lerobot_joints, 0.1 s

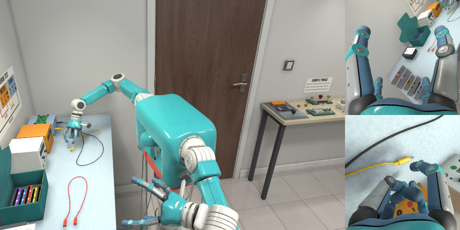R joints 18 93 -31 105 107 -49 5, 429 -450 46, 33 36 -87, 93 3 37, 0, tips 0 18 94, 26 0 123, 0 26 123, 19 0 71. L joints 11 62 56 102 -55 90 -109, 341 473 395, 58 -80 -15, -79 -60 13, 126, tips 0 73 123, 73 0 123, 0 -73 123, -73 0 123. Torso joints 402. Base. Camera 513 950 914, -41 -78 -46, -89 45 4
{"right_j1.pos": 18.1, "right_j2.pos": 93.2, "right_j3.pos": -30.7, "right_j4.pos": 105.4, "right_j5.pos": 107.0, "right_j6.pos": -48.9, "right_j7.pos": 4.8, "right_grip.pos": 0, "right_thumb_x.pos": 0.0, "right_thumb_y.pos": 18.4, "right_thumb_z.pos": 94.5, "right_index_x.pos": 26.3, "right_index_y.pos": 0.0, "right_index_z.pos": 123.4, "right_middle_x.pos": 0.0, "right_middle_y.pos": 26.5, "right_middle_z.pos": 123.3, "right_ring_x.pos": 19.2, "right_ring_y.pos": 0.0, "right_ring_z.pos": 71.3, "left_j1.pos": 11.3, "left_j2.pos": 62.2, "left_j3.pos": 55.7, "left_j4.pos": 101.9, "left_j5.pos": -54.6, "left_j6.pos": 90.5, "left_j7.pos": -109.2, "left_grip.pos": 100, "left_thumb_x.pos": 0.0, "left_thumb_y.pos": 72.7, "left_thumb_z.pos": 123.1, "left_index_x.pos": 72.8, "left_index_y.pos": 0.0, "left_index_z.pos": 123.1, "left_middle_x.pos": 0.0, "left_middle_y.pos": -72.8, "left_middle_z.pos": 123.1, "left_ring_x.pos": -72.8, "left_ring_y.pos": 0.0, "left_ring_z.pos": 123.1, "t1.pos": 401.9, "forward.pos": 0.0, "left.pos": 0.0, "turn_left.pos": 0.0}

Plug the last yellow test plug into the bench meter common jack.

{"right_j1.pos": 20.3, "right_j2.pos": 91.5, "right_j3.pos": -34.7, "right_j4.pos": 106.5, "right_j5.pos": 101.9, "right_j6.pos": -48.5, "right_j7.pos": 4.6, "right_grip.pos": 0, "right_thumb_x.pos": 0.0, "right_thumb_y.pos": 23.5, "right_thumb_z.pos": 85.6, "right_index_x.pos": 26.2, "right_index_y.pos": 0.0, "right_index_z.pos": 123.5, "right_middle_x.pos": 0.0, "right_middle_y.pos": 27.1, "right_middle_z.pos": 123.1, "right_ring_x.pos": 17.3, "right_ring_y.pos": 0.0, "right_ring_z.pos": 79.5, "left_j1.pos": 11.4, "left_j2.pos": 62.4, "left_j3.pos": 55.7, "left_j4.pos": 101.8, "left_j5.pos": -54.6, "left_j6.pos": 90.5, "left_j7.pos": -109.1, "left_grip.pos": 100, "left_thumb_x.pos": 0.0, "left_thumb_y.pos": 72.7, "left_thumb_z.pos": 123.1, "left_index_x.pos": 72.8, "left_index_y.pos": 0.0, "left_index_z.pos": 123.1, "left_middle_x.pos": 0.0, "left_middle_y.pos": -72.8, "left_middle_z.pos": 123.1, "left_ring_x.pos": -72.8, "left_ring_y.pos": 0.0, "left_ring_z.pos": 123.1, "t1.pos": 400.6, "forward.pos": -0.1, "left.pos": 0.0, "turn_left.pos": 0.0}
